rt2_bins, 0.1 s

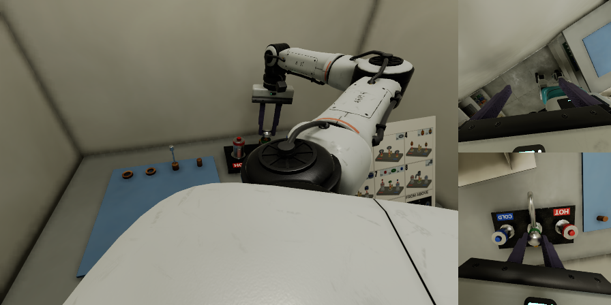R 65 -743 1009, 1 0 -100, 100 9 1, 36. L 316 198 1378, 0 0 -100, 0 -100 0, 128. Base. Head -79 37. Camera 86 -86 1390, 15 -79 -60, -98 -18 0

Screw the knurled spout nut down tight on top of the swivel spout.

0 128 128 125 128 128 128 202 128 128 128 128 128 128 0 128 128 128 128 128
